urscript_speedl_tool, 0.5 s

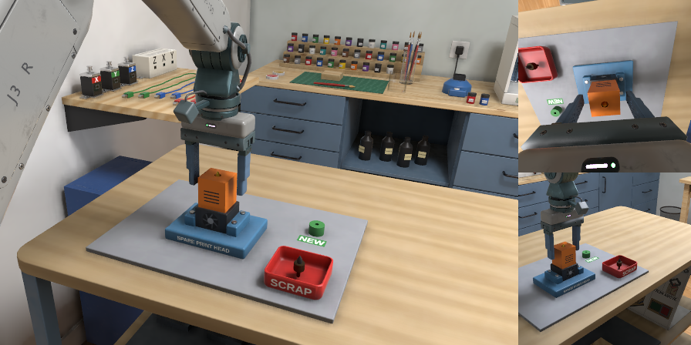R -56 327 689, 0 100 1, -93 0 37, 78. Camera 1239, 2 41 91, 100 -4 0

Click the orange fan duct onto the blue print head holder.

speedl(in_tool([0.005, -0.001, -0.095, -0.01, 0.01, 0.00]), a=5)
rq_move(0)
